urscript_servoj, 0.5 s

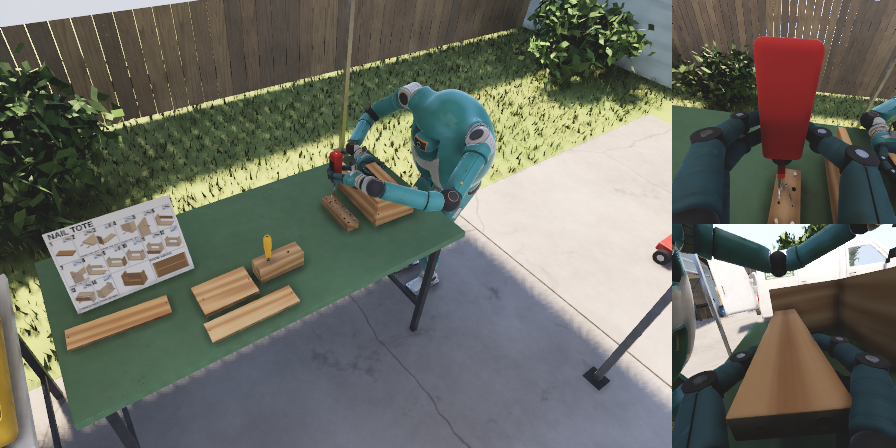R joints 17 52 -24 114 137 -50 -2, 332 -83 68, 3 100 0, 100 -3 -9, 43, tips 0 -32 145, 12 38 147, -12 17 144. L joints 79 44 -38 73 127 -52 27, 633 -5 242, 14 -97 -21, -99 -14 0, 35, tips 0 26 145, 12 -26 146, -12 -26 146. Torso joints 423. Base. Camera 1496 1254 1359, -42 -60 -68, -84 53 5
servoj([0.3002, 0.9155, -0.4139, 1.9983, 2.3970, -0.8655, -0.0362]) # right
rq_move(169) # right
set_thumb([0.000, -0.032, 0.145]) # right
set_index([0.012, 0.038, 0.147]) # right
set_middle([-0.012, 0.017, 0.144]) # right
servoj([1.3755, 0.7647, -0.6610, 1.2769, 2.2186, -0.9139, 0.4738]) # left
rq_move(184) # left
set_thumb([0.000, 0.026, 0.145]) # left
set_index([0.012, -0.026, 0.146]) # left
set_middle([-0.012, -0.026, 0.146]) # left
set_torso([0.423])
set_base([0.000, 0.000, 0.0000])

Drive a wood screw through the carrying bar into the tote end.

servoj([0.2899, 0.9074, -0.4049, 2.0023, 2.3853, -0.8621, -0.0627]) # right
rq_move(199) # right
set_thumb([0.000, -0.005, 0.136]) # right
set_index([0.012, 0.006, 0.138]) # right
set_middle([-0.012, 0.018, 0.144]) # right
servoj([1.3753, 0.7657, -0.6611, 1.2785, 2.2189, -0.9133, 0.4745]) # left
rq_move(214) # left
set_thumb([0.000, -0.012, 0.126]) # left
set_index([0.012, 0.007, 0.131]) # left
set_middle([-0.012, 0.007, 0.132]) # left
